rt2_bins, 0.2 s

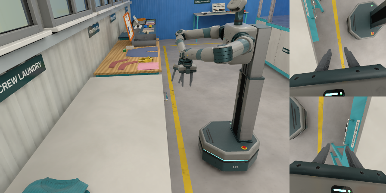R 535 -114 840, 30 1 -96, 96 0 30, 61. L 482 252 961, 0 -14 -99, -100 0 0, 50. Base. Camera 693 1739 1632, 7 -89 -46, -100 -5 -6

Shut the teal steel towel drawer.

0 117 115 145 127 137 127 122 128 128 128 128 128 128 155 128 128 128
